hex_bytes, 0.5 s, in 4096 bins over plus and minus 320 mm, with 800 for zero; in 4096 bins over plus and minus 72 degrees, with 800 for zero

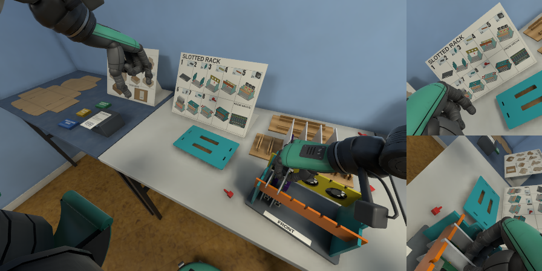R 193 369 218, 8 98 16, -81 -3 59, 0, tips 15 40 125, 24 55 125, 7 54 126, -10 43 56, -22 42 51. L -170 164 359, 0 100 -1, -47 -1 -88, 36, tips 15 -12 125, 15 -82 125, 6 -44 74, -10 -40 66, -21 -39 59. Base. Head 28 37. Camera 1289, -4 69 72, 100 6 0

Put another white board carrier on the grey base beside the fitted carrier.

800800800800800800DEF8007C280880082B80480083E8038037F78228047F3820800800800800800800A0A800800800800800800800800800800800800800800800800800800800800
